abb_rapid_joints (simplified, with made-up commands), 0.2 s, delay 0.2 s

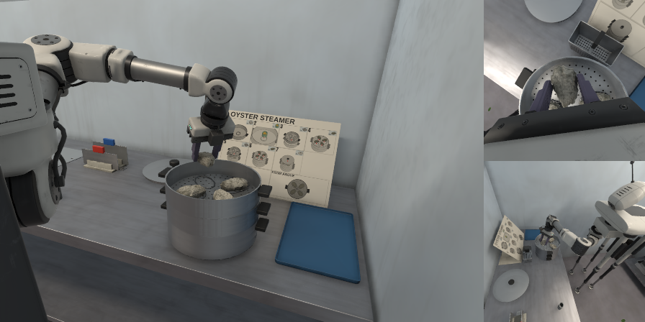R joints -42 112 86 119 91 97 -123, 694 -76 207, 31 30 -90, 72 -70 1, 48. Torso joints 622. Base. Camera 21 -374 483, 89 25 -37, 29 -95 6
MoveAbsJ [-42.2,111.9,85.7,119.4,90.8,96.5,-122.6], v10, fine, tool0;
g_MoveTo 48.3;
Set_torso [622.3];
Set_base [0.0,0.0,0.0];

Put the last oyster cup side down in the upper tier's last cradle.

MoveAbsJ [-41.6,110.0,89.4,120.6,93.9,94.8,-125.0], v150, fine, tool0;
g_MoveTo 38.3;
Set_base [-0.1,0.1,0.0];
